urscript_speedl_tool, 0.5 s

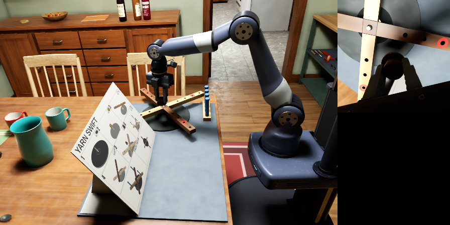R -67 568 1000, -1 100 0, 87 0 -49, 30. Base. Camera 721, -3 54 84, 100 6 0

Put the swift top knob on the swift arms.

speedl(in_tool([0.127, -0.057, 0.025, -0.01, 0.00, -0.47]), a=5)
rq_move(255)
set_base([0.000, 0.000, 0.000])
